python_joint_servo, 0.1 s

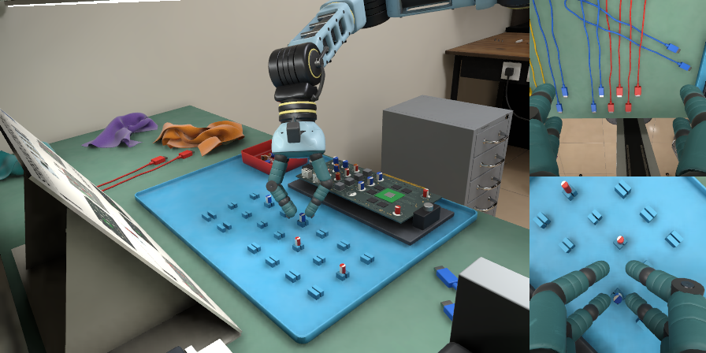R joints 78 70 -91 95 -85 55 -115, 533 -309 46, 28 31 -91, 73 -68 0, 14, tips 19 -15 131, 19 15 131, -19 15 131, -19 -15 131. L joints 96 27 -72 87 -85 111 -29, 489 103 267, 0 0 -100, 0 -100 0, 112, tips 19 66 131, 19 -66 131, -19 -66 131, -19 66 131. Torso joints 654. Base. Camera 890 139 381, -50 -75 -43, -81 58 -9
right.servo_j([1.357, 1.214, -1.596, 1.662, -1.484, 0.951, -2.004])
right.gripper.move(0.014)
right.move_thumb(0.019, -0.015, 0.131)
right.move_index(0.019, 0.015, 0.131)
right.move_middle(-0.019, 0.015, 0.131)
right.move_ring(-0.019, -0.015, 0.131)
left.servo_j([1.680, 0.476, -1.264, 1.510, -1.491, 1.932, -0.507])
left.gripper.move(0.112)
left.move_thumb(0.019, 0.066, 0.131)
left.move_index(0.019, -0.066, 0.131)
left.move_middle(-0.019, -0.066, 0.131)
left.move_ring(-0.019, 0.066, 0.131)
torso.move(0.654)
base.move(0.000, 0.000, 0.000)

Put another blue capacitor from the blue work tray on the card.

right.servo_j([1.339, 1.210, -1.601, 1.653, -1.488, 0.930, -2.011])
right.move_middle(-0.019, 0.016, 0.131)
